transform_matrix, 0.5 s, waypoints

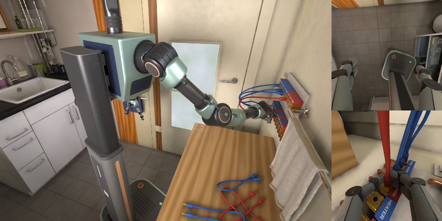R 706 -554 967, 86 -9 -51, 51 27 82, 9, tips 0 -13 144, 12 12 146, -12 14 147. L 274 254 838, 0 0 -100, 25 -97 0, 126, tips 0 75 145, 12 -74 147, -12 -74 147. Base. Camera -367 -660 1523, 64 58 -51, 67 -74 -2
right matrix: -0.060 0.513 0.857 0.706 0.960 0.265 -0.092 -0.554 -0.274 0.817 -0.508 0.967; gripper: 0.009; thumb: 0.000 -0.013 0.144; index: 0.012 0.012 0.146; middle: -0.012 0.014 0.147
left matrix: 0.969 0.249 0.002 0.274 0.249 -0.969 0.002 0.254 0.003 -0.002 -1.000 0.838; gripper: 0.126; thumb: 0.000 0.075 0.145; index: 0.012 -0.074 0.147; middle: -0.012 -0.074 0.147
base: 0.000 0.000 0.000

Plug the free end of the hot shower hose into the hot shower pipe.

right matrix: -0.059 0.513 0.856 0.706 0.960 0.265 -0.092 -0.555 -0.274 0.816 -0.509 0.967; gripper: 0.040; thumb: 0.000 -0.031 0.145; index: 0.012 0.029 0.146; middle: -0.012 0.029 0.146
left matrix: 0.969 0.249 0.003 0.273 0.249 -0.969 0.001 0.254 0.003 0.000 -1.000 0.837
base: 0.000 0.000 0.001
